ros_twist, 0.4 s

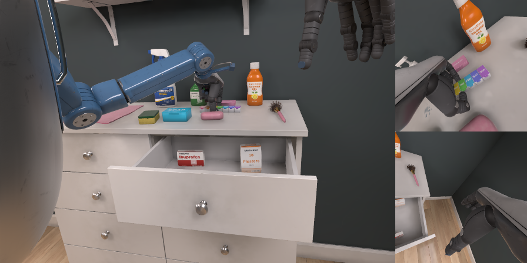R 674 36 410, 0 0 -100, 100 0 0, 136, tips 21 -15 175, 30 148 177, 6 149 178, -18 150 173, -40 147 146. L 782 616 169, 4 4 -100, -72 -70 -6, 16, tips 24 -39 154, 24 -91 156, 9 -61 94, -14 -58 84, -30 -58 76. Camera 168 -298 454, 46 83 -32, 86 -51 -7

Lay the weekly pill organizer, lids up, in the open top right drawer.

right_twist: {linear: {x: 0.000, y: 0.000, z: 0.000}, angular: {x: 0.00, y: 0.00, z: 0.00}}
right_gripper: {position: 0.136}
right_thumb: {thumb_x: 0.000, thumb_y: 0.000, thumb_z: 0.000}
right_index: {index_x: 0.000, index_y: 0.000, index_z: 0.000}
right_middle: {middle_x: 0.000, middle_y: 0.000, middle_z: 0.000}
right_ring: {ring_x: 0.000, ring_y: 0.000, ring_z: 0.000}
right_little: {little_x: 0.000, little_y: 0.000, little_z: 0.000}
left_twist: {linear: {x: -0.019, y: -0.021, z: 0.133}, angular: {x: 0.00, y: 0.00, z: 0.00}}
left_gripper: {position: 0.002}
left_thumb: {thumb_x: 0.000, thumb_y: 0.000, thumb_z: 0.000}
left_index: {index_x: 0.000, index_y: 0.000, index_z: 0.000}
left_middle: {middle_x: 0.000, middle_y: -0.006, middle_z: -0.006}
left_ring: {ring_x: 0.001, ring_y: -0.005, ring_z: -0.005}
left_little: {little_x: -0.001, little_y: -0.003, little_z: -0.007}
